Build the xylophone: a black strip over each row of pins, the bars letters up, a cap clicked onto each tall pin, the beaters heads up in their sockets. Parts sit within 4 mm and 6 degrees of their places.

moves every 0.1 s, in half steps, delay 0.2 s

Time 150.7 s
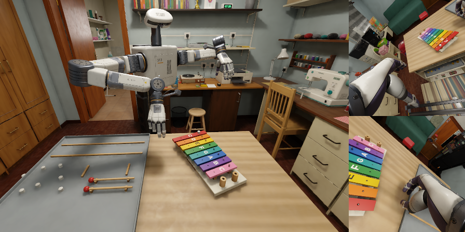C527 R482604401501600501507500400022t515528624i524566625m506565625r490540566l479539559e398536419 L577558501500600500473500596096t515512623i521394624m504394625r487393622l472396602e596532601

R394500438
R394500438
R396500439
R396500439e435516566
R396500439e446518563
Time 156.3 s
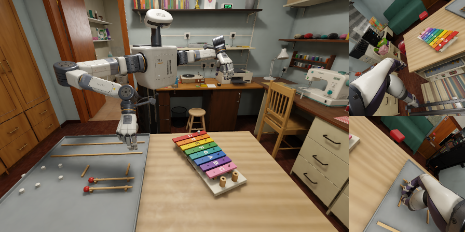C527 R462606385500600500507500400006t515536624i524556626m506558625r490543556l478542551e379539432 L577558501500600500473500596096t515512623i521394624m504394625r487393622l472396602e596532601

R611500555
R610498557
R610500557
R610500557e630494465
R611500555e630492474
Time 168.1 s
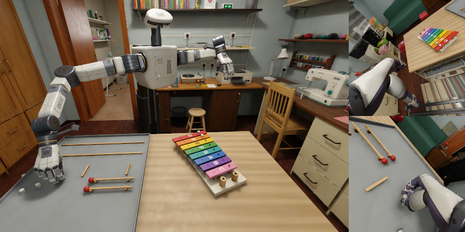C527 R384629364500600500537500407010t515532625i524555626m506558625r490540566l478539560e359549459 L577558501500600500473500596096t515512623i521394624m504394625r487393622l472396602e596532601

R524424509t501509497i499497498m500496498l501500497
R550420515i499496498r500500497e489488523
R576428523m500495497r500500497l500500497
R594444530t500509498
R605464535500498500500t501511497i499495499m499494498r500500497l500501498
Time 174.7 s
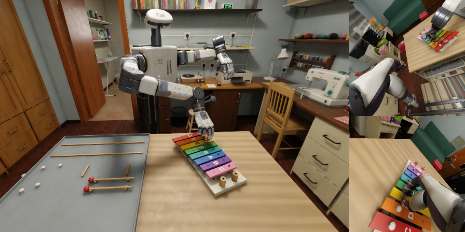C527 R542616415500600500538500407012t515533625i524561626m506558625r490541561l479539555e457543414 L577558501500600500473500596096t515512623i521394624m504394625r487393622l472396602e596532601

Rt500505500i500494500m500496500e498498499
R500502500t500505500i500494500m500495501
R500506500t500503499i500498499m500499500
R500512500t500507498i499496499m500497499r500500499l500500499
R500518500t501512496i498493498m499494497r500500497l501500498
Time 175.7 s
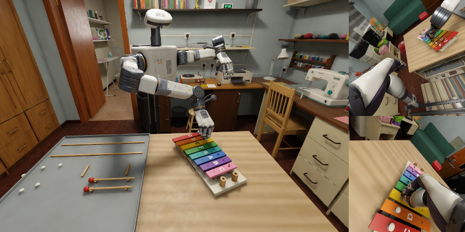C527 R543616415501600500538499408000t515542624i524550626m506548623r490540562l479539556e457543414 L577558502501600500473501596096t515512623i521394624m504394625r487393622l472396602e596532601

hold
Rr500501500
hold
R501544494501500503500
hold
hold
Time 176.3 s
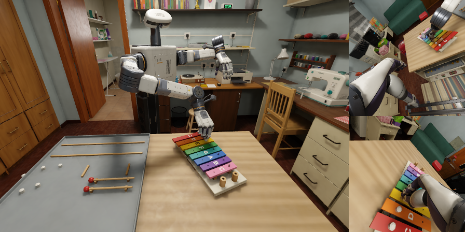C527 R543616415501600499538499407000t515543624i523550626m505548623r490541561l479540555e457543414 L576558503501600500473501596096t515512623i521394624m504394625r487393622l472396602e596532601

R501552494
R501560494
hold
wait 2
R501546494
R501528494
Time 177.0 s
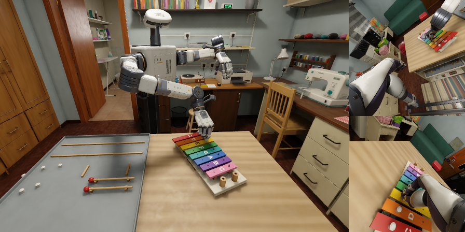C527 R543616415502600499538498408000t514543624i523550626m505548623r490541561l479540555e457543414 L576557503501600499473501596096t515512623i521394624m504394625r487393622l472396602e596532601

R502510492
R501494494
R500488496e496484498
R500486500t501506498
Rt501507498m500498499r500500501
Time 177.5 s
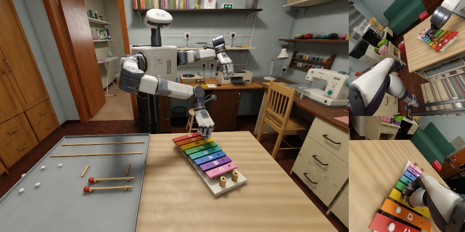C527 R543615414500600500538500408000t515543624i523550626m506550624r490541561l479540555e457542414 L578558501500600500473500596096t515512623i521394624m504394625r487393622l472396602e596532601

Ri499496498m500497499
Rt501508497r500500499
Rt501509497m500496499l500500499
Rt501511496i498494498m500495498l500501499
R500500500t501511496r499501498l500501498
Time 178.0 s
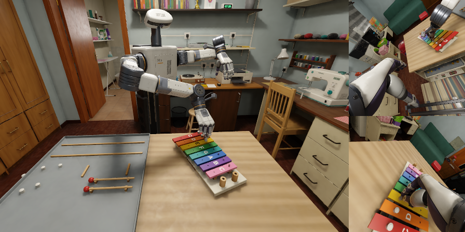C527 R543614414500600500538500407000t515543624i524550625m506550625r490541561l479540555e457540414 L577558501500600500473500596096t515512623i521394624m504394625r487393622l472396602e596532601

Rt500502499i499498499m500499499r500501497l500501498
Rt500501499i500499499m500501500r500500499l501500500
R501504498r500499502l501499502
R501506498t501504499i500498500m500499500
R500512500
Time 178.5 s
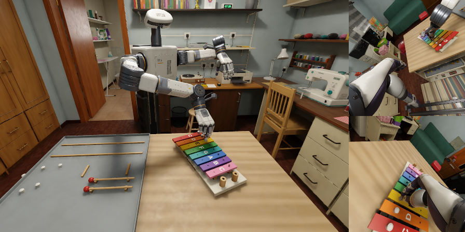C527 R543614414500600500538500408000t515543624i524551626m506550625r490542558l478541553e457540414 L577558501500600500473500596096t515512623i521394624m504394625r487393622l472396602e596532601

R500516500i499497499
R500522500t500502499
R498526499t500504498i499497499r500500501l500500501
R497536501t500508498i499497499m500498499
R498544499
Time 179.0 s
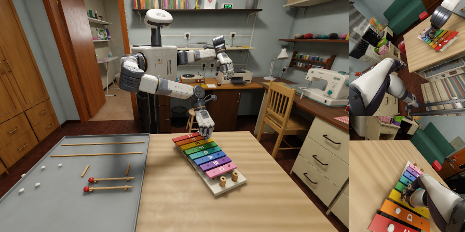C527 R543616414501600499538499407000t515541624i523549625m506549625r490541561l479540555e457542414 L577558502500600500473500596096t515512623i521394624m504394625r487393622l472396602e596532601

R500546500
R499548497
hold
hold
R501532498t501508497
R499512497
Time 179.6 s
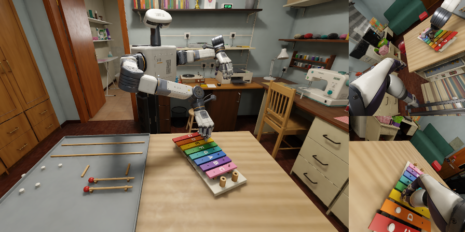C527 R543616414502600499538498408000t515542625i523549625m506549624r490541562l479540556e457543414 L576558503501600500473501596096t515512623i521394624m504394625r487393622l472396602e596532601

R495484496r500500501e493482497
R483456494502500501500e473466492
R450440489501496498500t500502499i501504501m500502500r500500502l500500501
R416444486501492498500t500493500i501510501m500510500r500500502l500500502
R390464480500488500500t500486500i501515500m500515500r500499503l501499503
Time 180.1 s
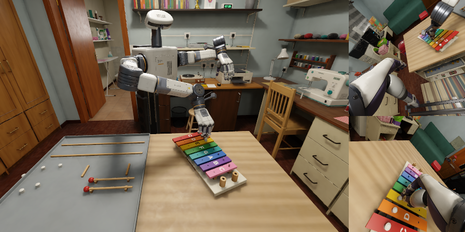C527 R541611413500600500538500408000t515542624i523549625m506550625r490541562l479540556e455540413 L578558501500600500473500596096t515512623i521394624m504394625r487393622l472396602e596533601

R385478476500488500500i500513500m500513501r500500502e371486496
R384492473500488500500t500491500i500509499r500500502l500500501e362490505
R385496476500488500500r500500501l500500501
R382498479499488502500m500501500
R383500480501488503500
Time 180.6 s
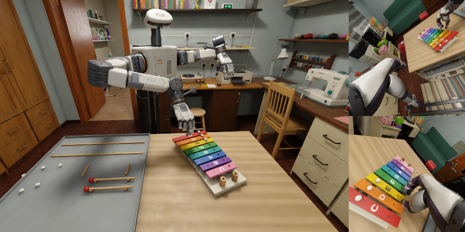C527 R515604408501600500547500412021t515529624i524565626m506565626r490541566l479539559e427535411 L577558501500600500473500596096t515512623i521394624m504394625r487393622l472396602e596532601

R382502477502486501500
R383502475500488500500
R382502477500488500500
R382500477500488500500
R382500477500488500500
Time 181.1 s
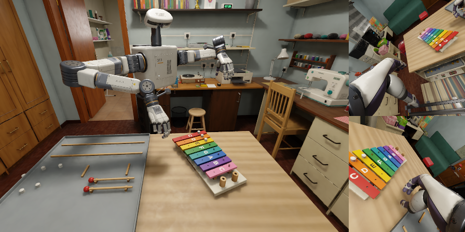C527 R486604403501600500556500417023t515528624i524566625m506566625r490540566l479539560e393537422 L577558501500600500473500596096t515512623i521394624m504394625r487393622l472396602e596532601

R382500477500488500500e403524602
R382502477500488500500e416526602
R383500475500488500500e428522601
R385500476499486502500e443514592
R383500475499486502500
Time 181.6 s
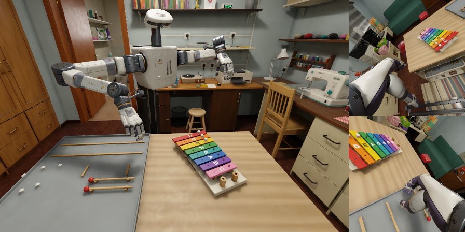C527 R454604397501600500565499424023t515528624i524566625m506566625r490540566l479539560e363543450 L577558501500600500473500596096t515512623i521394624m504394625r487393622l472396602e596532601

R382502477501488503500
R382500477500488500500e471504570
R382500477500488500500e477508562
R381500474500486500500e485518550
R383502475499486502500e490520540
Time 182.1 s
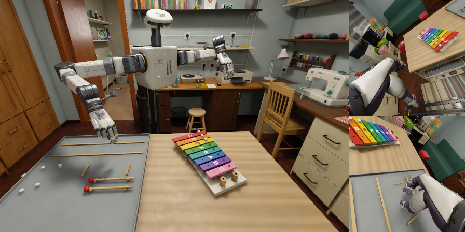C527 R425604391501600500572500431023t515528624i524566625m506566625r490540566l479539560e354545469 L577558501500600500473500596096t515512623i521394624m504394625r487393622l472396602e596533601

R383502475499486502500
R382506477499488502500
R384508478500488500500
R386518479500488500500
R389530478500486500500e507524486
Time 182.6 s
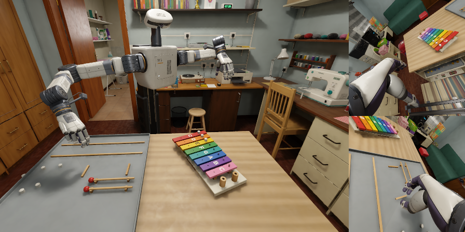C527 R399604386501600500579500438023t515528624i524566625m506566625r490540566l479539560e353548475 L577558501500600500473500596096t515512623i521394624m504394625r487393622l472396602e596532601

R399548479501488503500e510526478
R416562482501490503500
R442568488
R466568493499496502500
R486556498
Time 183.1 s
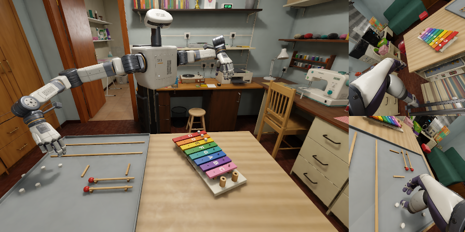C527 R374616381501600501584500446023t515528624i524566625m506566625r490540566l479539560e355555471 L577558501500600500473500596096t515512623i521394624m504394625r487393622l472396602e596532601

R496542500
R500522500
hold
hold
hold
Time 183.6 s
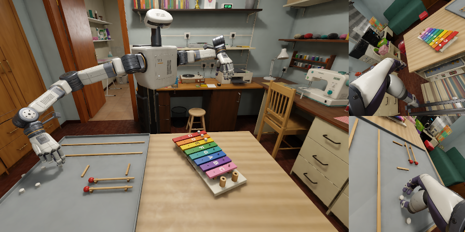C527 R372625381500600500585500447023t515528624i524566625m506566625r490540566l479539560e356558469 L577558501500600500473500596096t515512623i521394624m504394625r487393622l472396602e596532601

R500510500
R500520500
R500526500
R500522500t500505500i500495500m500495500
R501516498
R500510500i500495500m500495500
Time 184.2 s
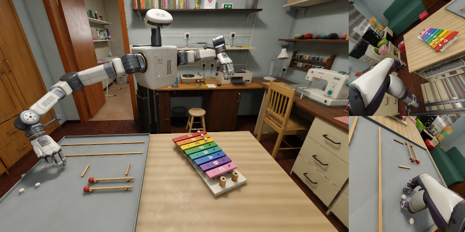C527 R372629381500600500585500447022t515528624i524566625m506566625r490540566l479539560e357559468 L577558501500600500473500596096t515512623i521394624m504394625r487393622l472396602e596532601

R500504500t500504500i500495500m500494500
Ri500495500m500495500
Rt500503500i500495500m500494500
Rt500499500m500500499
Rt500505498i499498499m500498498r500500499l500500499
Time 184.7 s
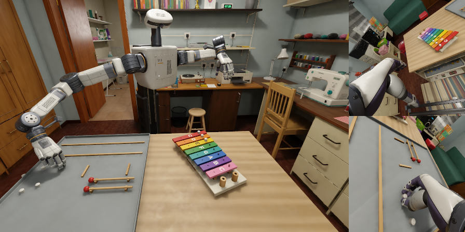C527 R372630381500600500585500447009t515533625i524557626m506557626r490540566l479539560e357560468 L577558501500600500473500596096t515512623i521394624m504394625r487393622l472396602e596532601

R500492500t501510497i499497499m500496498r500500497l500500498
R500474500t501512496i499497498m500495498l501500497
R504450500t501508498i499497499m500496499r500500497
R510432503r500500497l501501497
R529420505r500500497
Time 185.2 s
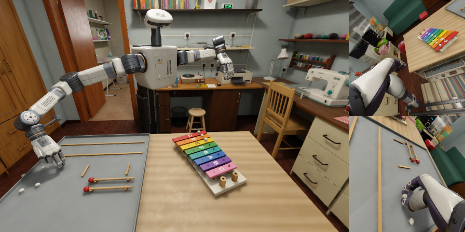C527 R372627381500600500585500447007t515535624i524557625m507557625r490540563l479539557e357559468 L577558501500600500473500596096t515512623i521394624m504394625r487393622l472396602e596532601

R557418510i499496498r500500497l500500498
R585430512r500500497l500500498
R606448515t500508498m499495498l500500498
R618468517i499496499r500501497l500501498
R623482517l500501498
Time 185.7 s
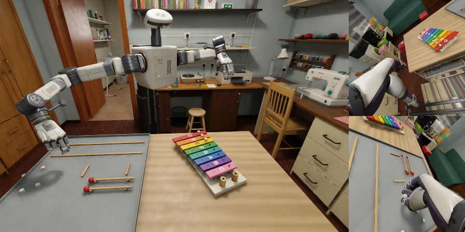C527 R385609383500600500585500447007t515534624i524557625m507557626r490540559l479540554e354552472 L577558501500600500473500596096t515512623i521394624m504394625r487393622l472396602e596532601

R623490517t501509497e504490482
R622496518r499501499l500501499
R622498518
R624500519i499495498r499501499
R626502520e522488444
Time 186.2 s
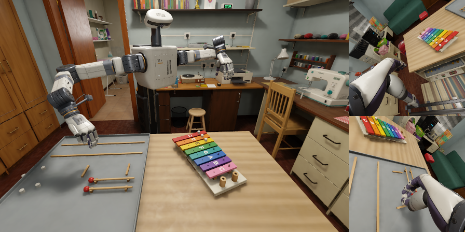C527 R417605387500600500585500447007t515535624i524557625m506556625r490542556l478541551e355547468 L577558501500600500473500596096t515512623i521394624m504394625r487393622l472396602e596532601

R624502519t501509497r500501499
R625500517t501510497
R623498517m500495497
R622500518
R624500519
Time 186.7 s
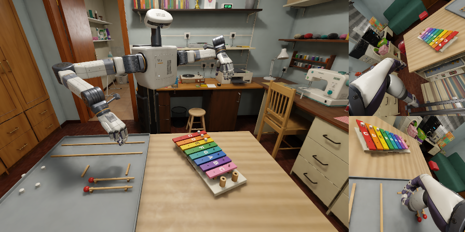C527 R445606391500600500585500447006t515535624i524557625m506556625r490543556l478541551e360544455 L577558501500600500473500596096t515512623i521394624m504394625r487393622l472396602e596532601

R622500518
R623498517
R625498517
R624500519
R624500519e603484429 Le500502500
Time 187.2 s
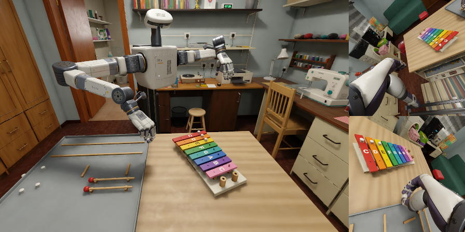C527 R478606396500600500585501447006t515535624i524557625m506556625r490543556l478541551e380539431 L577558501500600500473500596096t515512623i521394624m504394625r487393622l472396602e596532601

R622500518e606486436
R621498516e611486444
R622500518e618490452
R622502518e618492461
R622504518e618498470
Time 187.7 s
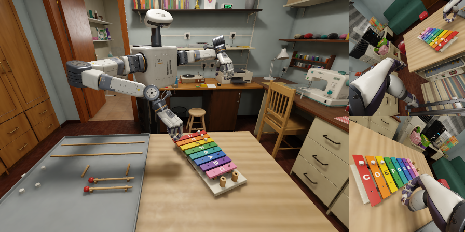C527 R508606400500600501585501447006t515535624i524557625m506556625r490543556l478541551e407536415 L577558501500600500473500596096t515512623i521394624m504394625r487393622l472396602e596533601

R622506518e619504479
R620510518e619506488
R608518516e608510496
R589524514e588510502
R560532509
